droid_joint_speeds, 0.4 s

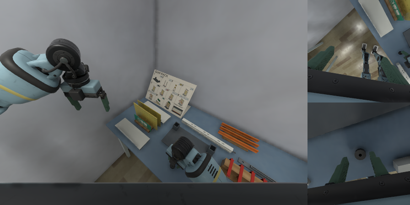R joints 19 16 -39 112 18 -105 89, 313 -117 55, 2 3 -100, -71 -71 -3, 50. L joints 94 49 -64 112 -88 113 -119, 416 253 401, -1 4 -100, -3 -100 -4, 110. Torso joints 499. Base. Head 0 43. Camera 121 0 708, 73 0 -69, 0 -100 0

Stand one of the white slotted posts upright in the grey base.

[-0.03, 0.00, 0.46, 0.09, 0.12, 0.04, 0.25, 0.55, 0.00, 0.00, 0.00, 0.00, 0.00, 0.00, 0.00, 0.00, 0.000, 0.000, 0.000, 0.000, 0.00, 0.00]
